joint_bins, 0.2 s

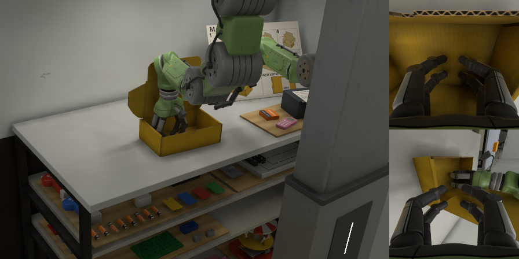R joints 17 -9 44 53 96 -121 -57, 484 -113 126, 8 81 -58, 6 57 82, 28, tips 18 -22 146, 18 22 146, -18 20 146, -18 -22 146. L joints -18 3 37 45 35 -100 -48, 505 37 16, 1 -8 -100, 11 99 -8, 20, tips 19 15 143, 18 -21 146, -18 -21 147, -18 16 144. Torso joints 816. Base. Camera -706 965 826, 68 -58 -45, -62 -78 8

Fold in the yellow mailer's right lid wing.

119 133 125 127 123 139 127 56 128 128 128 128 128 128 128 128 128 128 128 128 128 128 128 128 128 128 128 51 128 128 128 128 128 128 128 128 128 128 128 128 128 128 128 128
